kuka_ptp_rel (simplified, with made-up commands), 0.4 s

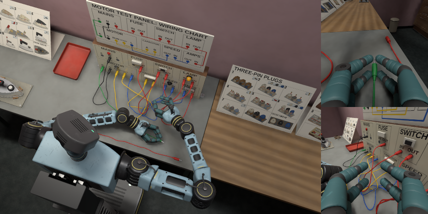R joints 64 98 -81 129 164 -22 2, 449 -207 209, 55 78 -29, 82 -58 -1, 22, tips 19 -19 131, 19 19 131, -19 19 131, -19 -20 131. L joints 29 4 -65 88 71 -46 40, 328 -241 30, -12 -89 -43, -99 14 0, 3, tips 19 9 131, 19 -10 131, -19 -12 132, -19 12 133. Torso joints 662. Base. Camera -172 -384 1682, 38 10 -92, 32 -95 2

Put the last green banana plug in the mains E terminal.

R: PTP_REL {A1 -0.01, A2 0.04, A3 0.01, A4 0.09, A5 -0.03, A6 0.05, A7 0.02}
L: PTP_REL {A1 -3.77, A2 4.96, A3 3.96, A4 17.23, A5 -23.18, A6 0.14, A7 25.62}
L: GRIP(3.0)
L: SET_middle({middle_x 0.0, middle_y 1.6, middle_z -1.6})
L: SET_ring({ring_x 0.0, ring_y -1.3, ring_z -1.0})
